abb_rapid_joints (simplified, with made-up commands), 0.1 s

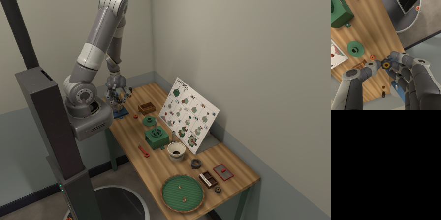R joints 8 31 46 138 -60 33 -64, 348 203 995, 1 0 -100, -74 67 -1, 26, tips 0 -24 175, 30 19 177, 0 25 178, -30 19 177. Torso joints 899. Camera -253 -948 1863, 52 61 -60, 76 -65 -1
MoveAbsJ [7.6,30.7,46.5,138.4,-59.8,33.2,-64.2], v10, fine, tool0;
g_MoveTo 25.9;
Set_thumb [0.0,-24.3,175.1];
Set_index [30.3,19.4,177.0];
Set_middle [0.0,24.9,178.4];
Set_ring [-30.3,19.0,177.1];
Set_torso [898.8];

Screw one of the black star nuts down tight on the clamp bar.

MoveAbsJ [12.0,31.2,56.1,133.3,-56.1,43.2,-86.8], v400, fine, tool0;
g_MoveTo 11.0;
Set_thumb [0.0,-20.4,173.7];
Set_index [30.3,19.2,177.0];
Set_middle [0.0,17.3,176.4];
